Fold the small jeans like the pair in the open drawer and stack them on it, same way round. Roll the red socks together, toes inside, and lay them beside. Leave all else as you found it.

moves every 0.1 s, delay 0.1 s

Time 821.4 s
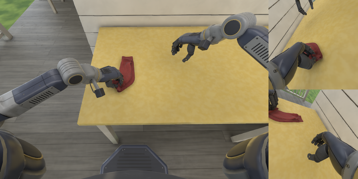C558 R552602360495600505435493576044t515518625i521576625m504576626r488577621l472578609e618564277 L477624332508599507424511435000t517454619i521438624m504439623r487440622l473438610e385587275 E500558

L501502501t503478488i499520492m500509497l500502500
L502502501t503475485i499522491m500509496r500502500
L501501501t504474485m501510496l500502500
L501501501i498523490m501510496r500502500
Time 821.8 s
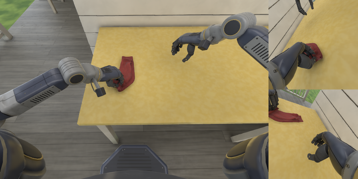C558 R552602361495600505435493576044t515518625i521576625m504576626r488577621l472578609e618564277 L478623333508599507424511435000t517453619i521439625m504441624r487442621l473441610e385587276 E500558

L502501500t503474484
L502501501t503474484i500525490m500510496r500502500l500501500
hold
Lt504473484m501510496l500501500
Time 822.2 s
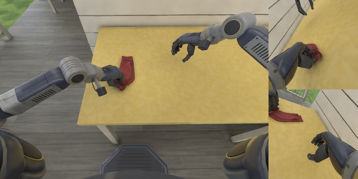C558 R552602360495600505435493576044t515518625i521576625m504576626r488577621l472578609e618564277 L478623333508599507424511436000t517453619i515439625m504442624r487444621l473442610e386587277 E500558

L500502500t504472483m501510496r500501500l500502500
Li504525490
Lm501511495r500502500
Lt503471482i502526489
Ll500501500
